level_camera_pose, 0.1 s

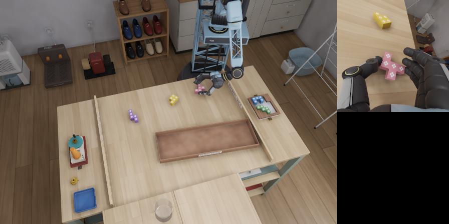R 222 1359 1154, -82 57 -1, -21 -30 93, 52, tips 0 -40 175, 30 36 177, 0 36 177, -30 44 178. Base. Camera 2241, 0 82 57, 100 0 0
R556840538418557499479470593052t500500500i500500500m500500500r500500500 B500500500

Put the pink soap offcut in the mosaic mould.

R557836538418557498477470593037t500507498i500501500m500501500r500490499
